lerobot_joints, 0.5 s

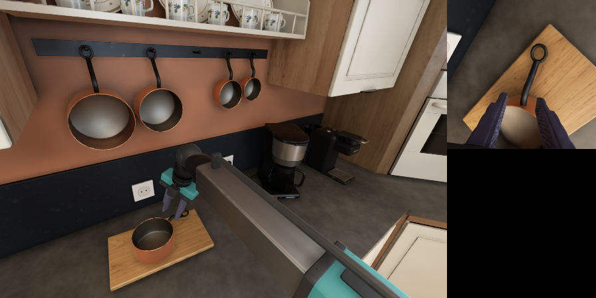R joints -48 92 283 10 -77 62, 604 676 116, 6 30 -95, -25 -92 -31, 45. Torso joints 686. Camera 100 414 665, 88 15 -46, 19 -98 5
{"j1.pos": -47.8, "j2.pos": 92.5, "j3.pos": 283.0, "j4.pos": 9.5, "j5.pos": -77.1, "j6.pos": 61.9, "grip.pos": 35, "t1.pos": 686.1}

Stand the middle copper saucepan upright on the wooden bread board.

{"j1.pos": -47.4, "j2.pos": 98.1, "j3.pos": 283.6, "j4.pos": 9.4, "j5.pos": -82.9, "j6.pos": 62.5, "grip.pos": 35, "t1.pos": 686.1}
